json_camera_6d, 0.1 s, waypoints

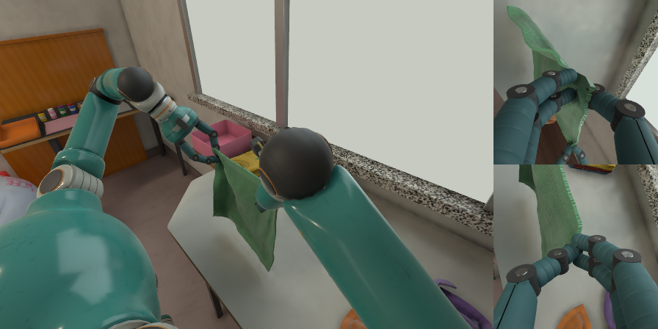R 60 60 474, 5 26 96, 82 -56 11, 0, tips 0 -5 146, 12 3 147, -12 3 146. L -84 -24 629, 64 62 46, 62 -76 16, 0, tips 0 7 147, 12 -7 148, -12 -6 148. Base. Camera 598, -8 -83 -56
{"right": {"position": [0.060, 0.060, 0.474], "rotation": [-0.569, -0.785, 0.243, 0.821, -0.561, 0.110], "gripper": 0.000, "thumb": [0.000, -0.005, 0.146], "index": [0.012, 0.003, 0.147], "middle": [-0.012, 0.003, 0.146]}, "left": {"position": [-0.084, -0.024, 0.629], "rotation": [-0.445, -0.186, 0.876, 0.625, -0.765, 0.156], "gripper": 0.000, "thumb": [0.000, 0.007, 0.147], "index": [0.012, -0.007, 0.148], "middle": [-0.012, -0.006, 0.148]}, "base": [0.000, 0.000, 0.000]}

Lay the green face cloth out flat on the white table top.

{"right": {"position": [0.062, 0.068, 0.481], "rotation": [-0.561, -0.802, 0.206, 0.828, -0.545, 0.135], "gripper": 0.000, "thumb": [0.000, 0.008, 0.139], "index": [0.012, -0.008, 0.141], "middle": [-0.012, -0.006, 0.142]}, "left": {"position": [-0.081, -0.016, 0.636], "rotation": [-0.422, -0.153, 0.894, 0.634, -0.754, 0.170], "gripper": 0.000, "thumb": [0.000, -0.003, 0.142], "index": [0.012, 0.001, 0.144], "middle": [-0.012, 0.001, 0.145]}, "base": [0.000, 0.000, 0.000]}
